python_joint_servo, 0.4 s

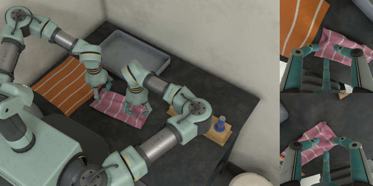R joints 92 27 -95 111 -122 104 24, 446 -87 61, 0 0 -100, -89 -46 0, 45, tips 0 -31 147, 26 15 147, -27 15 147. L joints 108 27 -116 114 -105 80 27, 439 105 62, 0 0 -100, 84 -54 0, 45, tips 0 30 147, 26 -15 147, -26 -15 146. Torso joints 304. Base. Camera -114 -519 1153, 47 35 -81, 54 -84 -5
right.servo_j([1.614, 0.478, -1.656, 1.936, -2.135, 1.809, 0.411])
right.gripper.move(0.045)
right.move_thumb(0.000, -0.031, 0.147)
right.move_index(0.026, 0.015, 0.147)
right.move_middle(-0.027, 0.015, 0.147)
left.servo_j([1.886, 0.467, -2.022, 1.987, -1.832, 1.399, 0.464])
left.gripper.move(0.045)
left.move_thumb(0.000, 0.030, 0.147)
left.move_index(0.026, -0.015, 0.147)
left.move_middle(-0.026, -0.015, 0.146)
torso.move(0.304)
base.move(0.000, 0.000, 0.000)

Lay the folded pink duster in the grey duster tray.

right.servo_j([1.642, 0.478, -1.717, 2.114, -2.117, 1.733, 0.076])
right.move_middle(-0.026, 0.015, 0.147)
left.servo_j([1.895, 0.447, -2.039, 2.158, -1.886, 1.355, 0.280])
left.move_middle(-0.026, -0.016, 0.146)
